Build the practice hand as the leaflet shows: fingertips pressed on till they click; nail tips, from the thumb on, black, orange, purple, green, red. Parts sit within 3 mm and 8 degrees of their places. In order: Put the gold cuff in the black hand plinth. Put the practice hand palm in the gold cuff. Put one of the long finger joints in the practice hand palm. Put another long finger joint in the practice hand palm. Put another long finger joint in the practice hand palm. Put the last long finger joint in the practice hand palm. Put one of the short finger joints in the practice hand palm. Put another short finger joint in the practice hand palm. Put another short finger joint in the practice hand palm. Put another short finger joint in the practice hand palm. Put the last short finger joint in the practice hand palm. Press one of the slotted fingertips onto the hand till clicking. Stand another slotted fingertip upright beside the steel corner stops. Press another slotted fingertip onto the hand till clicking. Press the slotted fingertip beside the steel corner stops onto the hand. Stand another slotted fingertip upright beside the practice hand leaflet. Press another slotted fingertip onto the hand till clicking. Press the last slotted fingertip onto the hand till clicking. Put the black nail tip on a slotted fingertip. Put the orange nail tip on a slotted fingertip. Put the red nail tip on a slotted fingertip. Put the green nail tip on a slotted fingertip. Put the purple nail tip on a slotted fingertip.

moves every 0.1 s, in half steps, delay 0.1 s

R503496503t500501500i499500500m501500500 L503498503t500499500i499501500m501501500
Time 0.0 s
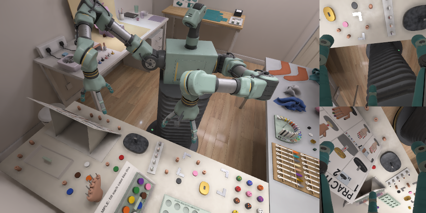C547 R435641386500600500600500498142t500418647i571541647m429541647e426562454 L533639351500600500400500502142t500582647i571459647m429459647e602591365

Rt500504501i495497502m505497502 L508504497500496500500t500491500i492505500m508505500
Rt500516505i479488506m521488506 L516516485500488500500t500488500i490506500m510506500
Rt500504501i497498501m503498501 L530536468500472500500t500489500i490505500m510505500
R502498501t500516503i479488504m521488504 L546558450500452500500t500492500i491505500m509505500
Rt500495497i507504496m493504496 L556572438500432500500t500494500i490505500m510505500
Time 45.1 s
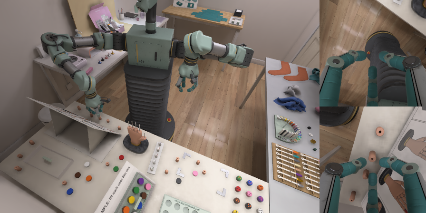C547 R414694410500600501445501417028t500478647i519511647m481511647e366605452 L540630403500600501418501442028t500522647i519489647m481489647e604594422

R503508503500534500500
R503508503498534499500
R502508501498530499500
R500508503500526500500
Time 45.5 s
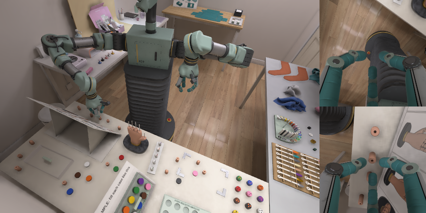C547 R415696410500600500430500428028t500478647i519511647m481511647e366607451 L540630403500600501418501442028t500522647i519489647m481489647e604594422

R500512503500518500500
R500514503
R502516501
R502518501
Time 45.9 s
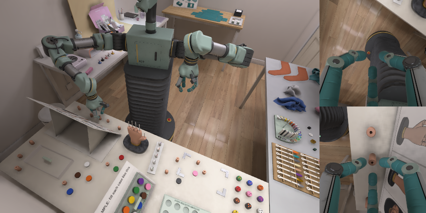C547 R415698410500600500422500437028t500478647i519511647m481511647e366609451 L540630403500600501418501442028t500522647i519489647m481489647e604594422

R500520503
R500520503
R500516503
R500512503
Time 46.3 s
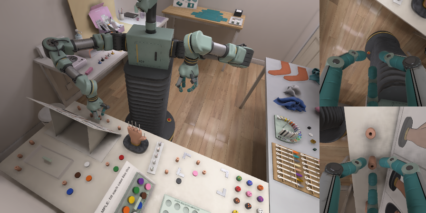C547 R415701410500600500422500437028t500478647i519511647m481511647e366611450 L540630403500600501418501442028t500522647i519489647m481489647e604594422

hold
hold
hold
Rt500505500i497498500m504498500
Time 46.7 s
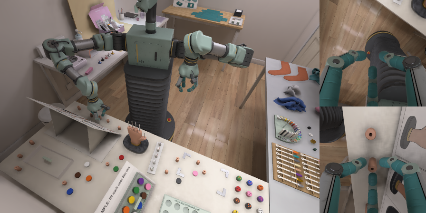C547 R415703410500600500422500437028t500478647i519511647m481511647e366612450 L540630403500600501418501442028t500522647i519489647m481489647e604594422

Rt500506500i496498500m505497500
Rt500506500i496498500
Rt500506500i496497500m505497500
Rt500506500i496497500m505497500
